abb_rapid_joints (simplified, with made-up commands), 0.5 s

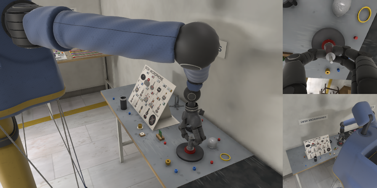R joints 90 62 -121 104 -63 -11 -136, 637 -503 72, -1 -8 -100, -4 -100 8, 14, tips 0 -21 158, 15 16 160, -15 15 159. Torso joints 867. Base. Camera -54 -1106 797, 50 74 -45, 82 -57 -3
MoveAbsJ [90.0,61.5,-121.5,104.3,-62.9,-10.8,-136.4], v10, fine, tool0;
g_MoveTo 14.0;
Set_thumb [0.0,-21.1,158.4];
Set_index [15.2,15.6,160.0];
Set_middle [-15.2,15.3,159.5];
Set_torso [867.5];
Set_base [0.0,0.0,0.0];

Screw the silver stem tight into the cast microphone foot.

MoveAbsJ [88.7,61.6,-118.2,101.8,-65.9,-5.9,-87.6], v30, fine, tool0;
g_MoveTo 0.0;
Set_thumb [0.0,-12.0,154.5];
Set_index [15.2,7.5,156.9];
Set_middle [-15.2,8.2,156.6];
Set_torso [860.0];
